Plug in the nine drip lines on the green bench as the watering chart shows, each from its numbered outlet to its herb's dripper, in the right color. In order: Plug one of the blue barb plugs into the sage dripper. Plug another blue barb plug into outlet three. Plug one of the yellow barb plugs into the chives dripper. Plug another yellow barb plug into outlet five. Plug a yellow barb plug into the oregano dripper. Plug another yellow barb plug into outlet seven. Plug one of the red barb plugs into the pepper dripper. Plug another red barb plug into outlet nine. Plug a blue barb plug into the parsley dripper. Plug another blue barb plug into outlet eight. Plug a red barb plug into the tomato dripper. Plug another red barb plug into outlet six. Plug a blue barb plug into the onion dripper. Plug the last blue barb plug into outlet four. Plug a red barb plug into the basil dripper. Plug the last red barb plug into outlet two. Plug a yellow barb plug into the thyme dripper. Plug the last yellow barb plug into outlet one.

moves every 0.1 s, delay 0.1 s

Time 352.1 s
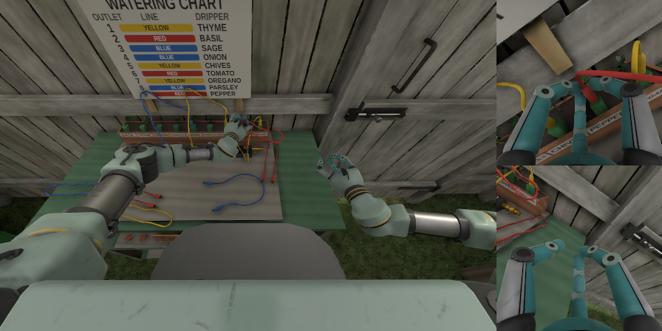C553 R579618349491522597600501509017t500466647i508504647m494503646e642574266 L496624416521516597598497480009t500524642i506499642m494498642e430588322 E500553

Li500497503
hold
hold
hold
Li499500500m501500499
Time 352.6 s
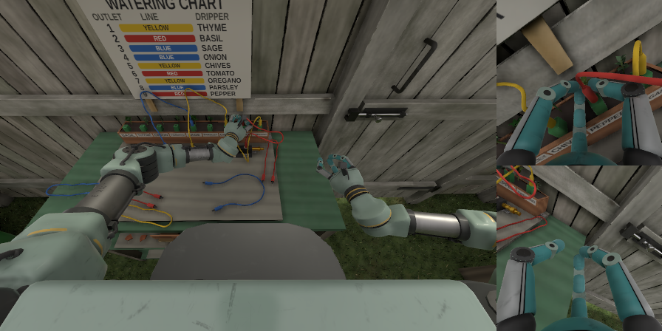C553 R579618349491522597600501509017t500466647i508504647m494503646e642574266 L496624416520516597598497480011t500524642i508496647m493497646e430588322 E500553

hold
Lt500501502
Lt500504503
Lt500505502
Lt500504500
Lt500503500
Lt500503501
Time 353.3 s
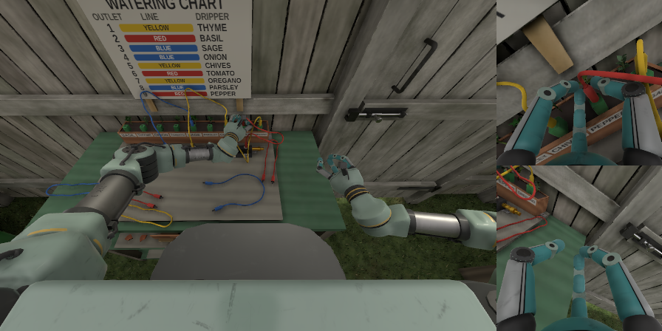C553 R579618349491522597600501509017t500466647i508504647m494503646e642574266 L496624416520516597598497480014t500528645i508496647m493497645e430588321 E500553

Lt500503502
Lt500503502
Lt500502501
hold
Lt500501500
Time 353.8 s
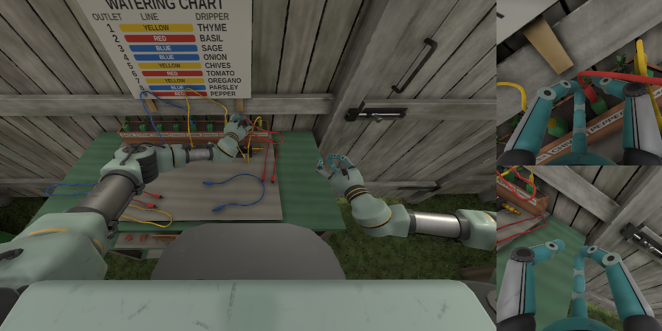C553 R579618349491522597600501509017t500466647i508504647m494503646e642574266 L496624416520516597598497480017t500533647i508496647m493497645e430588321 E500553

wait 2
L496497488
L493496477
L490492464
L489488455
L489485449
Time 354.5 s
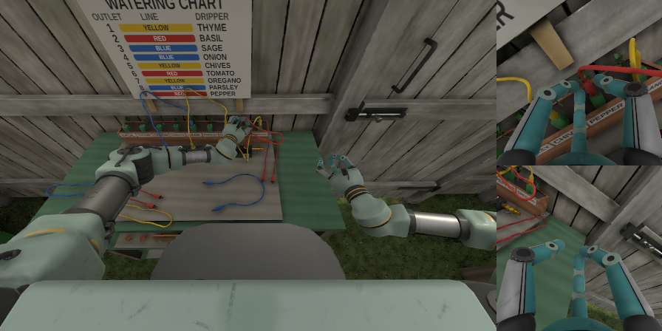C553 R579618349491522597600501509017t500466647i508504647m494503646e642574266 L495624411520516597598497480017t500534647i508496647m493497645e426589320 E500553

L489485447
L489485447
L489485447
L488485447
L488486448500501498500
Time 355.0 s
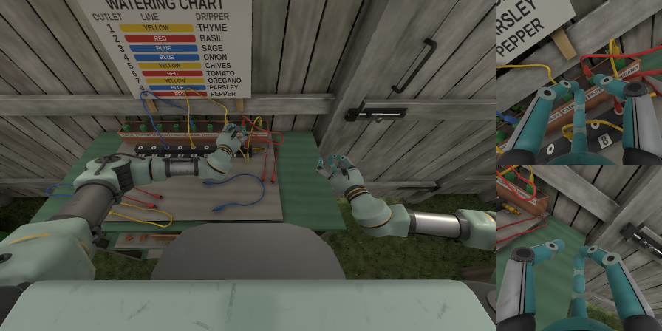C553 R579618349491522597600501509017t500466647i508504647m494503646e642574266 L491619392521516597598497480017t500534647i508496647m493497645e414591314 E500553

L486493451498509489500
L484501455495517479500
L481508459492525472500
L481511462488529470500
L482514466484530473500
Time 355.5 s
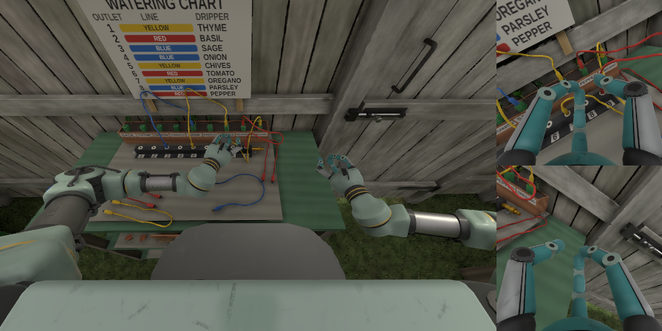C553 R579618349491522597600501509017t500466647i508504647m494503646e642574266 L486617374535515592593481468017t500534647i508496647m493497645e398591305 E500553

L484515470479530477500
L486515475476528481500
L487514479473526484500
L488514483474523489500
L488513486475520493500
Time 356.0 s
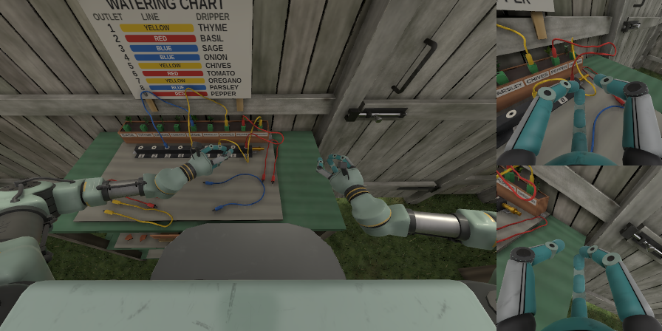C553 R580618349491522597600501509017t500466647i508504647m494503646e642574266 L482622363571518568565444448017t500534647i508496647m493497645e382586292 E500553

L488512489478519497500
L488511489481521501500
L487510489486526508500
L487508489491531515500
L488506490497534522500
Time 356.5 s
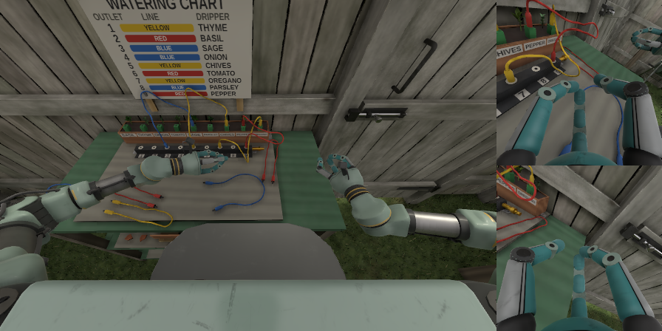C553 R580618349491522597600501509017t500466647i508504647m494503646e643574266 L478628358586532539549428451017t500534647i508496647m493497645e380590285 E500553

L488504491502535527500
L489503492506535531500
L490502493509534533500
L492501494510533534500
L492500495511532534500
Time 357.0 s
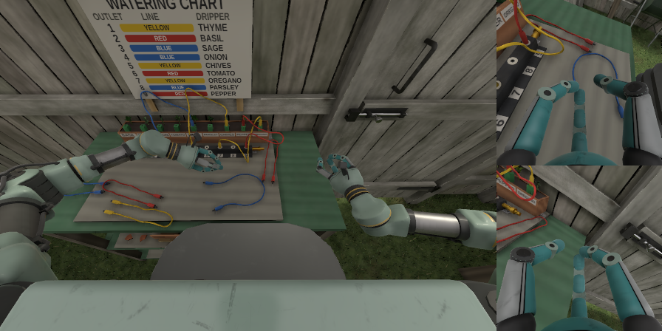C553 R580618349491522597600501509017t500466647i508504647m494503646e643574266 L474631354580560503544445429017t500534647i508496647m493497645e384579298 E500553

L493500496511532535500
L494500496511531536500
L495500496510531536500
L496500495510530537500
L496500495510529537500
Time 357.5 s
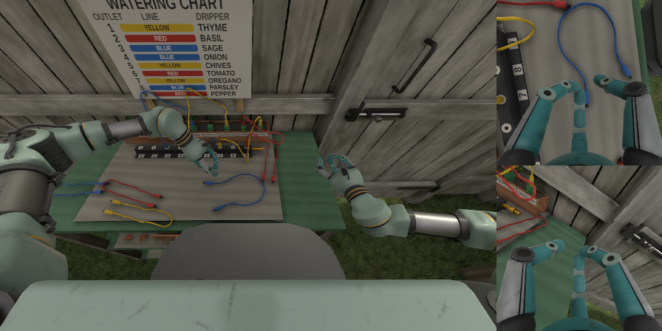C553 R580618349491522597600501509017t500466647i508504647m494503646e642574266 L470633352547587488530471409017t500534647i508496647m493497645e394564312 E500553

L496501495510528537500
L497501496509526535500
L496501497508522531500
L493505498506516521500
L490510500503509512500
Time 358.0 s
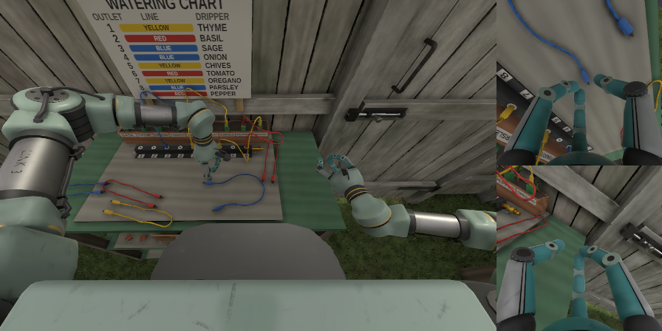C553 R579618349491522597600501509017t500466647i508504647m494503646e642574266 L467634350494600493499493400017t500534647i508496647m493497645e412549324 E500553

L489512501
L491510500
L494506500
hold
hold
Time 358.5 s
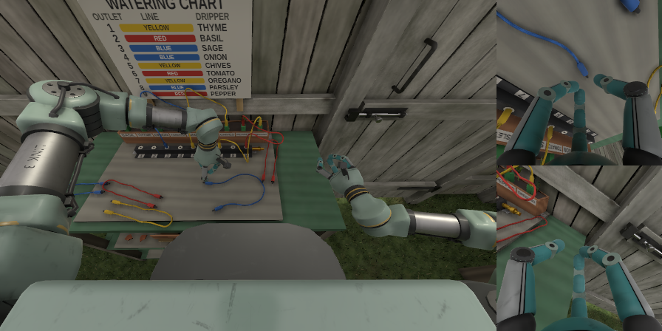C553 R579618349491522597600501509017t500466647i508504647m494503646e642574266 L464638351483598496492495400017t500534647i508496647m493497645e417549326 E500553

hold
hold
hold
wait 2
L501512498501501500500t500505494i496502485m503501487
L502525497
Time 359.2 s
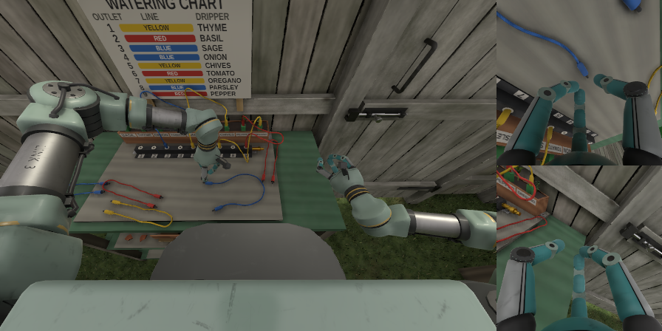C553 R580618349491522597600501509017t500466647i508504647m494503646e642574266 L464638351483598496492495400017t500534647i508496647m493497645e416549326 E500553

L502536497i497502488
L501538498500501500500t500499495
L500534499t500496494
L500528499
L500519499t500497496
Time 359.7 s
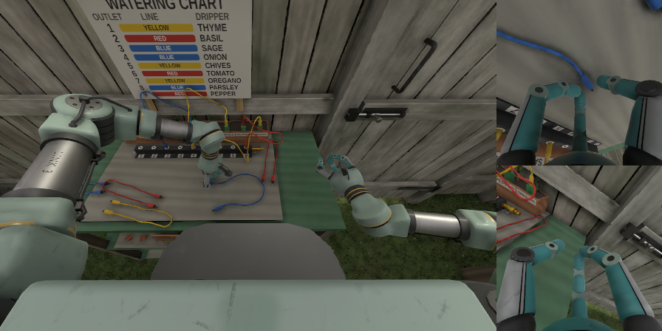C553 R579618349491522597600501509017t500466647i508504647m494503646e642574266 L465649350483598497491495401017t500536638i507498635m494498634e419557326 E500553

L500512499t500497497
Lt500496498
L499502499t500496499
hold
hold
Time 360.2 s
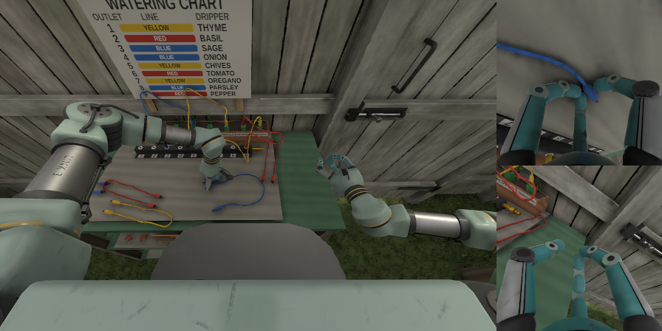C553 R579618349491522597600501509017t500466647i508504647m494503646e642574266 L465655351483598497490495401013t500530633i506498634m494499633e420561326 E500553

Li498500499
Lm502499500
hold
Lt500502501i496501497m503500497
Lt500495498i489506490m511505490
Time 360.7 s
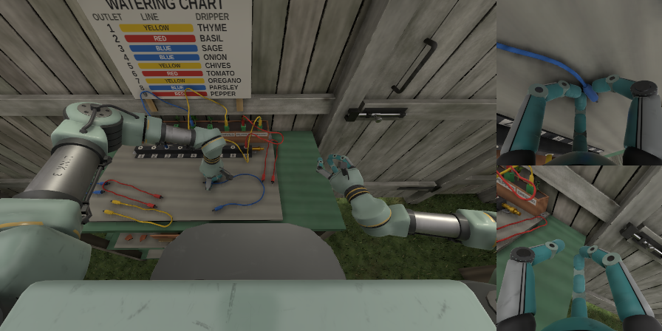C553 R579618349491522597600501509017t500466647i508504647m494503646e642574266 L465655351483598497490496401012t500529633i506498634m494499633e420561326 E500553

Lt500499499i499500499m501499499
hold
Lt500501501i494500496m505500497
Lt500492496i485506486m515506487
Lt500484492i477511476m523511477
